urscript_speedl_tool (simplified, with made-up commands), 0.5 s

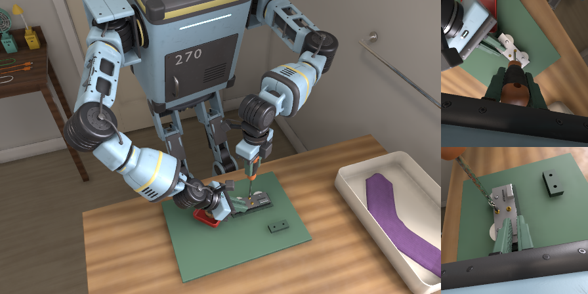R 57 896 617, 72 65 25, 33 0 -94, 10. L 85 752 652, 0 100 1, 61 -1 79, 31. Base. Camera 942, -1 72 70, 100 1 0

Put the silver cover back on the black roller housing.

right: speedl(in_tool([0.000, 0.000, 0.000, 0.00, 0.00, 0.00]), a=5)
right: rq_move(255)
left: speedl(in_tool([0.003, 0.005, 0.001, 0.00, 0.01, -2.13]), a=5)
left: rq_move(255)
set_base([0.000, 0.000, 0.000])
